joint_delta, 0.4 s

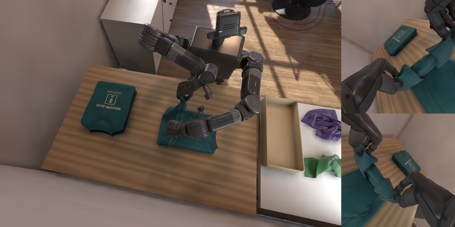R joints 146 14 -108 111 -66 105 -31, 386 -86 228, 0 0 -100, 41 -91 0, 1, tips 17 34 125, 22 50 126, 8 51 126, -13 47 122, -28 49 110. L joints 106 4 -74 52 112 -81 -43, 564 -80 207, 0 0 -100, 7 100 0, 2, tips 14 -33 125, 21 -50 126, 7 -51 125, -13 -49 122, -27 -49 109. Torso joints 191. Base. Camera 836 -7 1070, -38 -13 -92, -31 95 -1

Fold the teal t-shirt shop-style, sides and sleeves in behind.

R482427508464515485538499t503537482i497477488m497490494r500500500l500500500 L475570507580495501507498t506461481i497522489m498511495r500501500l500500500 B500500500
